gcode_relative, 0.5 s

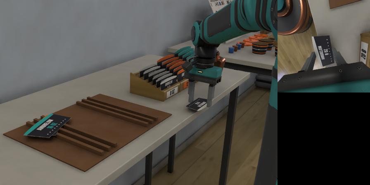R 374 -412 20, 1 1 -100, 100 -6 1, 55. Camera 16 602 430, 48 -81 -34, -86 -51 2

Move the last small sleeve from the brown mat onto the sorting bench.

G91 G1 X-0.3 Y-0.8 Z-4.6 A0.1 B0.1 C-0.1 S64.9
